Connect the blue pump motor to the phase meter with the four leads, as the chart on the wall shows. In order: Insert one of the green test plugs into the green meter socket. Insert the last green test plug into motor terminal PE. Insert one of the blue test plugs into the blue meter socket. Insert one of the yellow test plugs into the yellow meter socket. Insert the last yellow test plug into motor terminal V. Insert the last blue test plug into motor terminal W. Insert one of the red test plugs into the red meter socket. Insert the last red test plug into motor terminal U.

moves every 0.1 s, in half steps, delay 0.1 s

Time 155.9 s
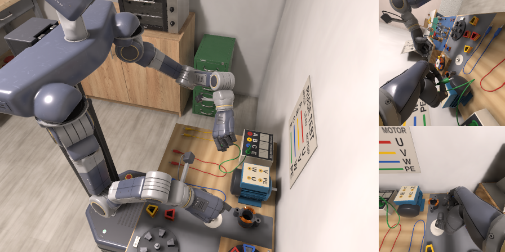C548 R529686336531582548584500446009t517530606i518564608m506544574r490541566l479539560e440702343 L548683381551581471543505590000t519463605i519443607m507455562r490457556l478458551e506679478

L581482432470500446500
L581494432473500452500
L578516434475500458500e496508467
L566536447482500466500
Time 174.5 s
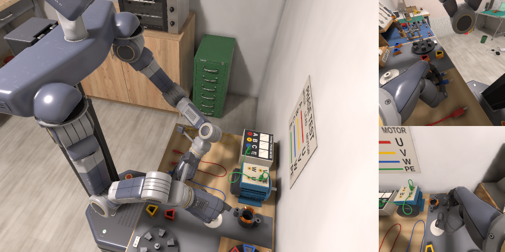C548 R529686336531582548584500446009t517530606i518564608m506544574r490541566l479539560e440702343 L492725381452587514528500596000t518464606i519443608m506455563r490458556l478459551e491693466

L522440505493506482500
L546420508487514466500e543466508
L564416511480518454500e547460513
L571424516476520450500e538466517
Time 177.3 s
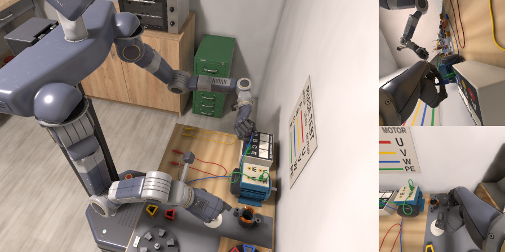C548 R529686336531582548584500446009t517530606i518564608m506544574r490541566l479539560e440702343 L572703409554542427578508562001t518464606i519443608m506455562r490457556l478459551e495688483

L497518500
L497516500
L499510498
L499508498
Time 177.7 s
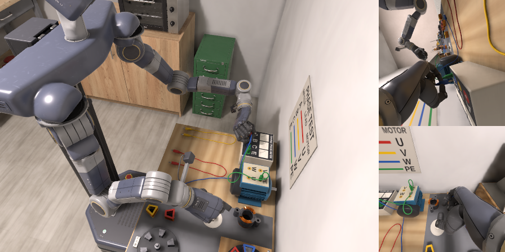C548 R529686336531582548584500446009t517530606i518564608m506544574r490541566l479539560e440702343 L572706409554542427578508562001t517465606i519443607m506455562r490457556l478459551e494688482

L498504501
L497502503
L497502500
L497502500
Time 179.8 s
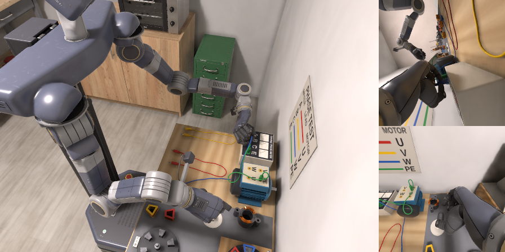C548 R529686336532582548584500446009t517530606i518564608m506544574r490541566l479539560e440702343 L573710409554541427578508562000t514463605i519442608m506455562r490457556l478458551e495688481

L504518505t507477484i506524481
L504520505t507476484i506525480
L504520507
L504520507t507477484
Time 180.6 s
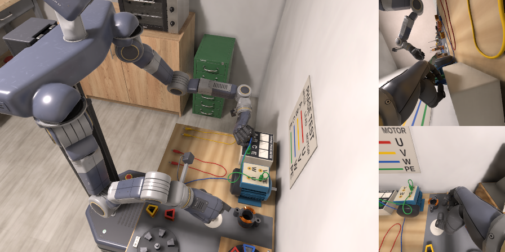C548 R529686336531582548584500446009t517530606i518564608m506544574r490541566l479539560e440702343 L573712409554542427578508562000t514462605i518441609m506455562r490457556l478458551e495688481

L494490500
L494490500
hold
hold
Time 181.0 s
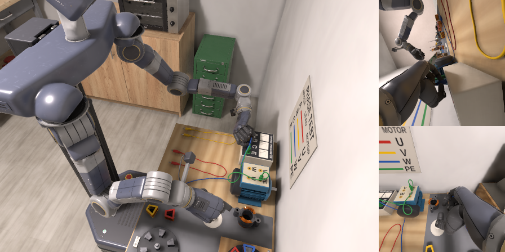C548 R529686336531582548584500446009t517530606i518564608m506544574r490541566l479539560e440702343 L573711409554542427578508562000t515462606i518442609m506455562r490457556l478458551e494689481

Lt503487492i503515491
L496494501t499500500i500501500
Lt500501500i500498500
L497498503t500502500i500497500
Lt500503499i500496499
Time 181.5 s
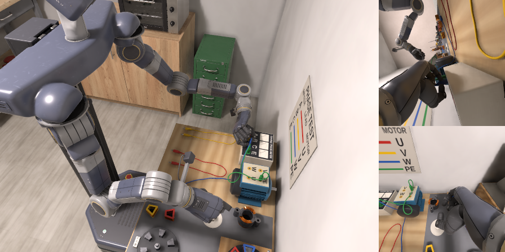C548 R529686336531582548584500446009t517530606i518564608m506544574r490541566l479539560e440702343 L573710409554542427578508562002t515464606i518440609m506455562r490457556l478458551e494689481

L497502500502500499500t500505501i499496499m500501503r500501502l500501501
L499496498508500494500t501504500m500501506r501503503l501502504
L499488498514500491500t502502501i500499500r500502506l500501503
L500490500t502501500m500500506r500501504l501502505
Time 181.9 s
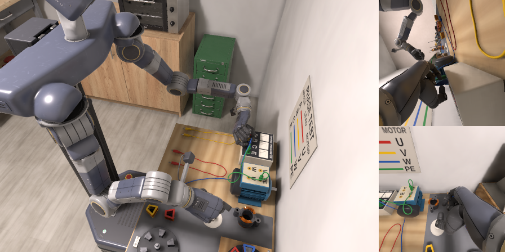C548 R529686336531582548584500446009t517530606i518564608m506544574r490541566l479539560e440702343 L573710409555543428578503562008t516469606i518436608m506456566r490459558l478459553e494689481

L498496501503500497500i500501500m500500506l500500503
Lr500500502l500500503
Lm500500503r500500502l500500502
Lt500496500i500505500r500500504l501501503
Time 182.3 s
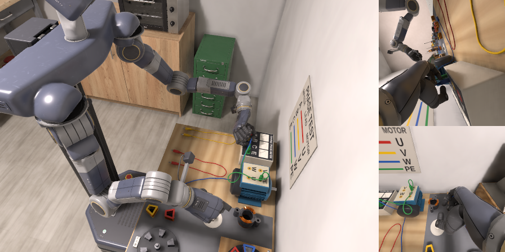C548 R529686336531582548584500446009t517530606i518564608m506544574r490541566l479539560e440702343 L573709409556544430578500562008t517469606i518437608m506456573r490460562l478460557e494689482

Lt500495500
Li501506500m500500501
Li500500499
Lt500502500i500501499
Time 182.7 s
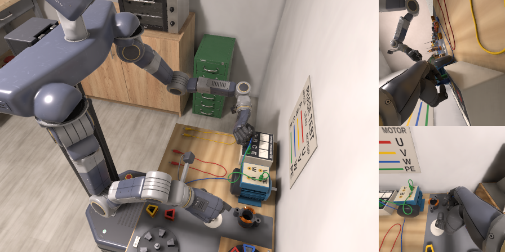C548 R529686336531582548584500446009t517530606i518564608m506544574r490541566l479539560e440702343 L573709409556544430578500562002t517465607i518441609m506456574r490460566l479461560e494689482

Lt501493495i502510494m500500499r500500499l500500498
Lt502483489i504520488m500500497r500500497
Lt504477484i506524482l501500497
Li505523483m500500497r500500497
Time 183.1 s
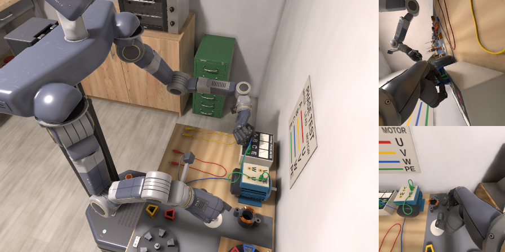C548 R529686336531582548584500446009t517530606i518564608m506544574r490541566l479539560e440702343 L573709409556544430578500562000t518464605i519442608m506456572r490460563l479461558e494689482

L500504503t504476484i506524482m500500497r500500497l501499497
L503510503t503480487i505521485m500500497
L504514505t503482488i505521486m500500497r500500497l500500498
L504520505t503480486i505523483m500500497r500499497l500500498
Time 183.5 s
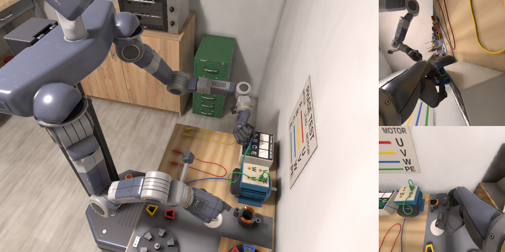C548 R529686336532582548584500446009t517530606i518564608m506544574r490541566l479539560e440702343 L573709409556543429578500562000t517463605i518442608m506456568r490460560l479460555e494688481

L505522506t504478484i506525481m500500497l500500498
L506526508m500500497r500499497l500499498e505494503
L506528508m500500497l500499498
L508528509r500499498
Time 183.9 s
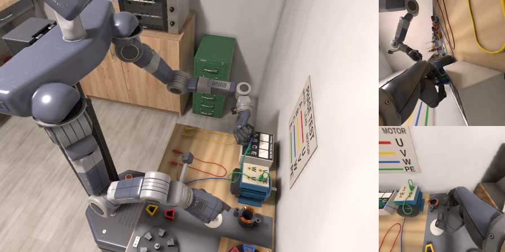C548 R528686335532582548584500446009t517530606i518564608m506544574r490541566l479539560e440702343 L573710409556542429578501562000t516462605i518441608m507456564r490459557l478459552e495687482

L505524506
L501516504m500499499r499498499l500499499
L500508503
L496500501
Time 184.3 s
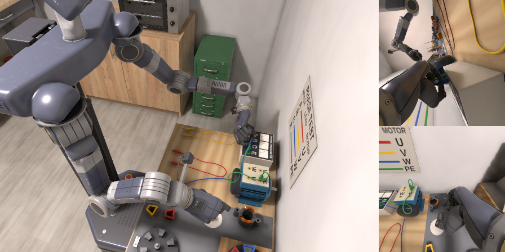C548 R529686336531582548584500446009t517530606i518564608m506544574r490541566l479539560e440702343 L573710409556543429578501562000t516462605i518441608m506455563r490457556l478458551e495688482

L496498501
hold
hold
hold
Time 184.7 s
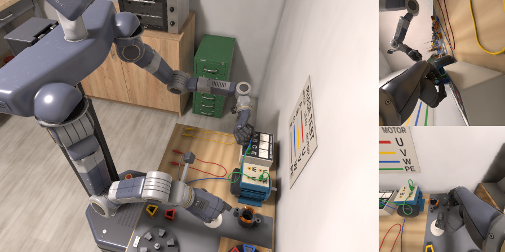C548 R529686336531582548584500446009t517530606i518564608m506544574r490541566l479539560e440702343 L573710409556544430578500562000t517462605i518441608m506455563r490457556l478458551e494688482

Lt503483489i505520487
Lt501494496i502508496
Lt500501500i500499500
L498500501t500502500i500498500
Lt500503500i499496500
Lt500504500i499496500
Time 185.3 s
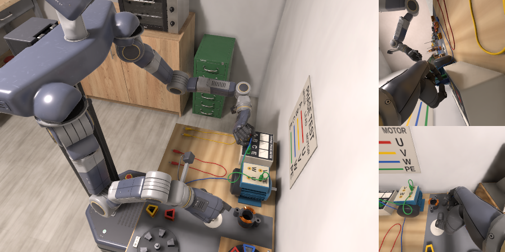C548 R529686336531582548584500446009t517530606i518564608m506544574r490541566l479539560e440702343 L573710409556544430578500562002t517464605i518439609m506455563r490457556l478458551e494688482

hold
Lm500500501r500501501l500500501
Lt500502501m500501505r500502504l500502504
Lt501502501i500501499m500500506l500501503
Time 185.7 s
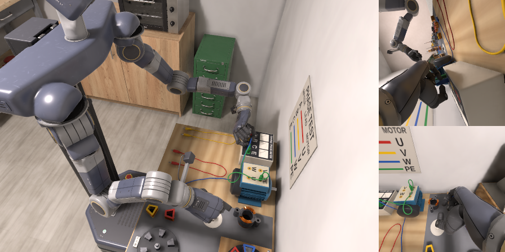C548 R529686336531582548584500446009t517530606i518564608m506544574r490541566l479539560e440702343 L573710409556544430578500562007t517468605i517436609m506455563r490457556l478458551e494688482

Lm500500506r500501506l501502505
Lm500500506l501500503
L496494501m500501505r500500504
L496486501503500503500m500500502l500500502
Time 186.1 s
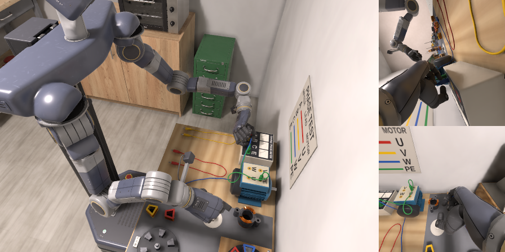C548 R529686336531582548584500446009t517530606i518564608m506544574r490541566l479539560e440702343 L573710409556544430578500562008t518469606i518437608m507456571r490459562l478460557e494688482

L494480502507500505500m500500502r500500502
L496484501r500500502
Ll501500501
Lr500501501
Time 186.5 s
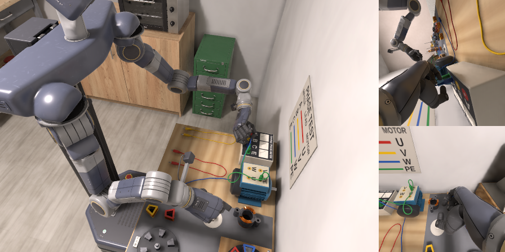C548 R529686336531582548584500446009t517530606i518564608m506544574r490541566l479539560e440702343 L572707409555547431578500562008t518469606i518437608m507456574r490459565l478460558e495687483

hold
Lt500496500i501504500l500501501
Lt500495500i501505500
Li501505500
Li500505500
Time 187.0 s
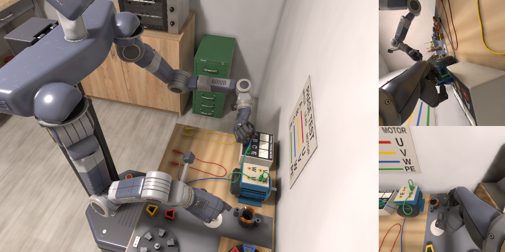C548 R529686336531582548584500446009t517530606i518564608m506544574r490541566l479539560e440702343 L572707409555547431578500562001t518465606i519441608m507456574r490460566l478461560e495687483

Li500505500l501500500
Lt500499500i500505500
Lt500498500i500503500
Lt500497500i500500499
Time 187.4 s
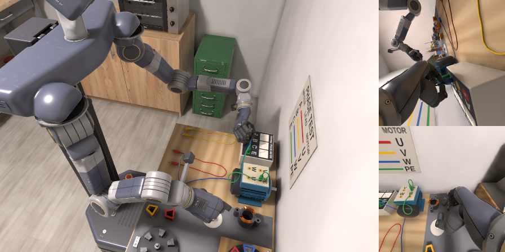C548 R529686336531582548584500446009t517530606i518564608m506544574r490541566l479539560e440702343 L572707409555547431578500562000t518463606i519445609m507456574r490460566l479461559e495688483

Lt500497500i500499499
Lt500496500
Lt500496500
Lt501496497i501505497
Lt502487491i503515491m500500497r500499498l500500498
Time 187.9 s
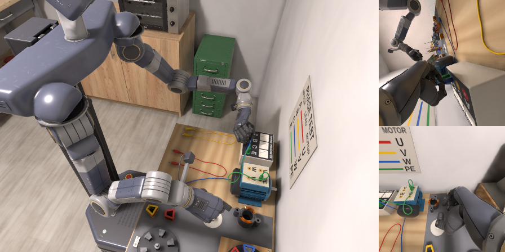C548 R529686336531582548584500446009t517530606i518564608m506544574r490541566l479539560e440702343 L572707409555547431578500562000t517460607i518443608m507456574r490460566l479461559e495687483

Lt504479483i506523483r500500497
Lt504476481i506524481m500500497l501500497
L498504501t503478484i505522484m500500497r500500497l501499497
L500508503t503482487i504518487m500500497r500500497
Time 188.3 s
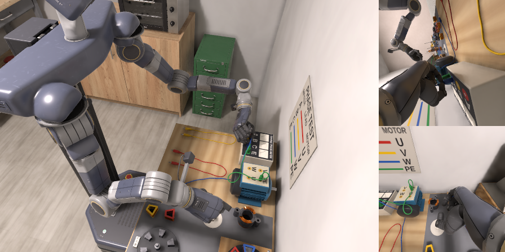C548 R529686336531582548584500446009t517530606i518564608m506544574r490541566l479539560e440702343 L572707409555547431578500562000t517460607i519444608m507456571r490460563l479461556e495687483

L501512504t502486491i503515491m500500497l500500498
L503518503t503484489i504517489m500500497r500500497l500500498
L503522503t503482487i504519487m500500497l500500498
L504524505t504480485i505521485m500500497r500499497l500499498
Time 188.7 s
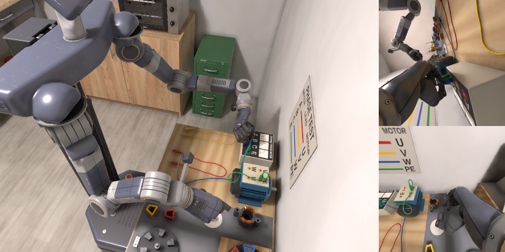C548 R528686336532582548584500446009t517530606i518564608m506544574r490541566l479539560e440702343 L572707409555546430578500562000t516460607i518444608m507456567r490460559l479460554e495687483

L505526503t505477482i506523482m500500497l500499498
L507528505t505475480i506525480m500500497r500499498
L504524505m500499498r500499498l500499499
L503516503l500499499
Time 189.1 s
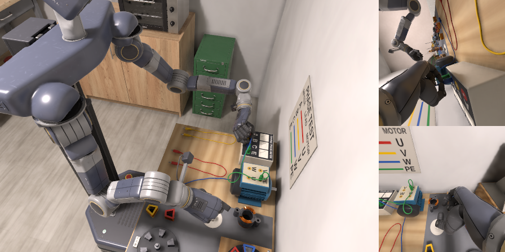C548 R528686336532582548584500446009t517530606i518564608m506544574r490541566l479539560e440702343 L572707409555546430578500562000t516460607i518443609m507456563r490459557l478459552e495687482

L501510502r500499499
L499502498
hold
hold
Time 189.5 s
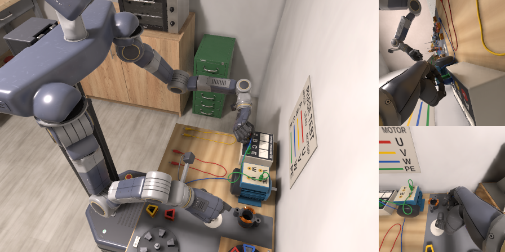C548 R529686336531582548584500446009t517530606i518564608m506544574r490541566l479539560e440702343 L572707409555547431578500562000t516460607i518444609m507455563r490458556l478458551e495688483

L498502501
hold
R496498498 Lt504480485i504520485r500499500
R493498488496500498500 Lt501493496i501508496
R488498473493500495500 L498500501t500501500i500499500r500501500
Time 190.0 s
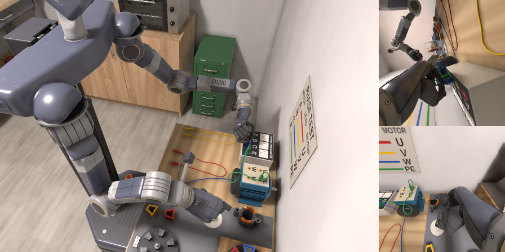C548 R529686335532582548584499446009t517530606i518564608m506544574r490541566l479539560e440702343 L572707409555547431578500562000t516460607i519444609m507455563r490458556l478458551e495688483

R478500456489500493500 Lt500502500i500498500r500501500
R474500444488500492500 Lt500504500i500496500
R476498453489500493500 L497498500t500505500i499495500
R482498466493502495500 L495496504t501509501i499491499m500501505r500500503l501502504
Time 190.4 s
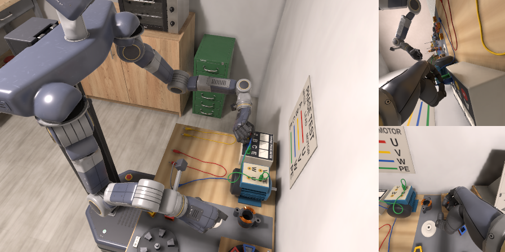C548 R525686325536584541584491446009t517530606i518564608m506544574r490541566l479539560e437702344 L572707410555547431578500562000t516463607i518441608m507455563r490458556l478458551e495688483

R491498484 L486488517i499494499m500501506r500501503l500501503
R496500495499500498500 L476474531501498502500t501505500i500497499m500500506r500501507l501502506
L474444538508496506500i500501500m499500506l500500503e492496531
L477422538514492514500t500500499m499501505r500500503l500500503e508480535
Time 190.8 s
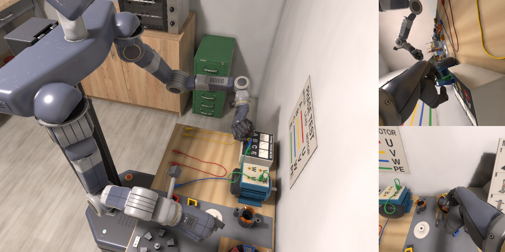C548 R523686322538584539583488446009t517530606i518564608m506544574r490541566l479539560e436703344 L569703414555548432577500563010t517470607i518435608m507456569r490460561l478460556e492688487

L478442539525486523500m500501504r500500502l500500502
L475478539534480534500m500500502r500500502
L458504540538478539500
L441518542538476542500r500500502l500500501
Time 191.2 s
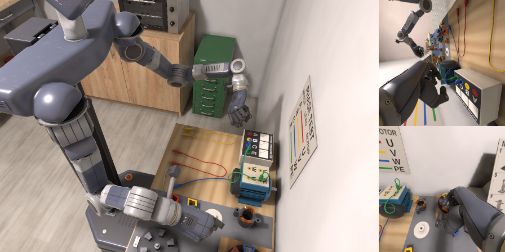C548 R523686322538584539583488446009t517530606i518564608m506544574r490541566l479539560e436703344 L564694423550572451569500572009t517470607i518436608m506457574r490460565l478460558e494684493

L431526542535476544500
L429528539533476545500
L429530537532476547500e490500513
L430530535528476549500e492502512
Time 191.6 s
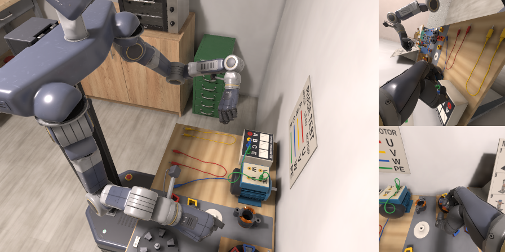C548 R523686322538584539583488446009t517530606i518564608m506544574r490541566l479539560e436703344 L548701434529594481555500584009t517470606i518436608m506457574r490460566l478460559e491685496

L432532531526478549500e492498515
L432536528524478550500e492486531
L432538531523476552500e491478542
L432542531520476551500e489478543
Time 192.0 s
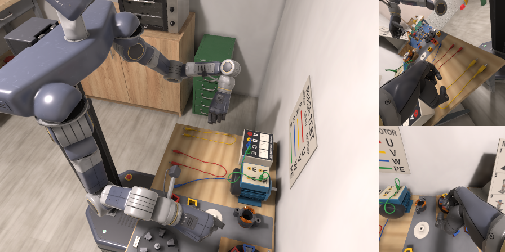C548 R523686322538584539583488446009t517530606i518564608m506544574r490541566l479539560e436703344 L532709442493600503539500592009t517470606i518436608m506457574r490460566l478460559e488683502

L432550528517478551500e482488534
L435556526513478549500e479494525
L449554517508484535500e478502514
L467544510504492517500
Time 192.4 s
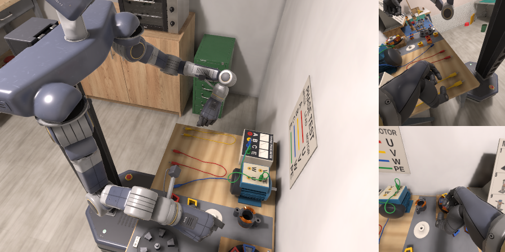C548 R523686322538584539583488446009t517530606i518564608m506544574r490541566l479539560e436703344 L516720448456589510523500597009t517470606i518436608m506457574r490460566l478460559e483681508

L483524504501498507500
L496508501
hold
hold
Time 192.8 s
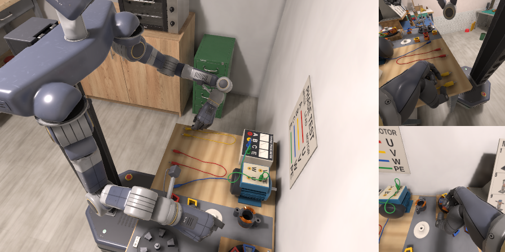C548 R523686322538584539583488446009t517530606i518564608m506544574r490541566l479539560e436703344 L513725449451587510521501598009t517470606i518436608m506457574r490460566l478460559e482683508

L486508502502502499500
L473522502502504499500t501497499i501503499r500500499l501500500
L473530502t500499500i500501500r499500500
L483532501t501496499i501504499m500500499r500500499
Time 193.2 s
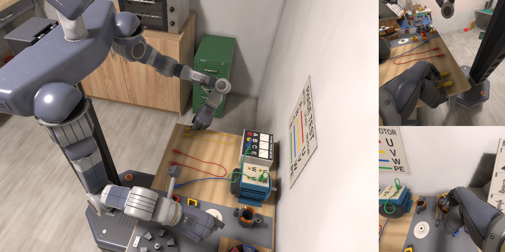C548 R523686322538584539583488446009t517530606i518564608m506544574r490541566l479539560e436703344 L510728449451587511523500597007t518469606i518437607m506457574r490460566l479460559e478685508

L493524504t500501500i499500500m500500501r500500501
L498514507t500501500m500500501
L500508506i500499501
L500508503
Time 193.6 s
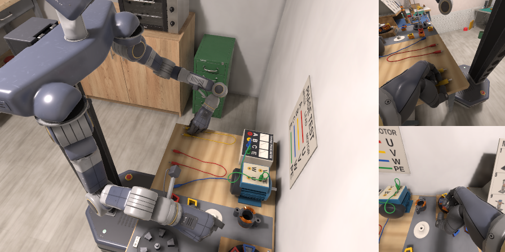C548 R523686322538584539583488446009t517530606i518564608m506544574r490541566l479539560e436703344 L509733450451587511523500597007t518469606i518437607m506457574r490460566l479460559e477686507

L498508501
L497506500
hold
hold
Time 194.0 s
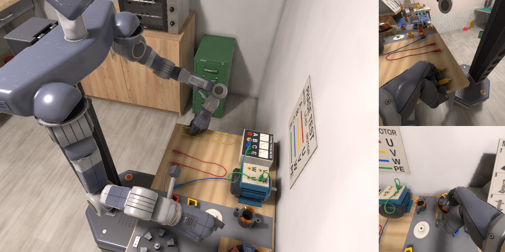C548 R523686322538584539583488446009t517530606i518564608m506544574r490541566l479539560e436703344 L509734450451587511523500597007t518469606i518437608m506457574r490460566l479460559e477686507

Lt500495500i500505500
hold
Li500505500
Lt500499500i500501500
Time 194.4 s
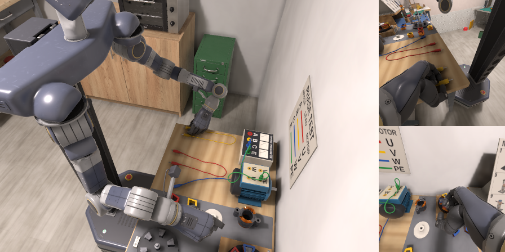C548 R523686322538584539583488446009t517530606i518564608m506544574r490541566l479539560e436703344 L509734450452587511523500597002t518466606i518441608m506457574r490460566l479460559e477686507

Lt500495497i501507496m500500498r500500498
Lt501487492i503514491m500500497r500500497l500500497
Lt502482488i504519487m500500497
Lt502487492i503514492m500500497r500500497
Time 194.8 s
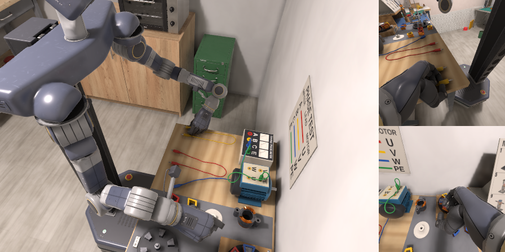C548 R523686322538584539583488446009t517530606i518564608m506544574r490541566l479539560e436703344 L509735450452587511523500597000t518464605i519442607m506457572r490460564l479460557e477686507

L498496501t501490495i502512495m500500497r500500497l501499498
L498490501t501493497i502509496m500500497l501499498
L498482501m500500497r500500497l500499498
L497474500t501492496m500500497r500500497l500500498
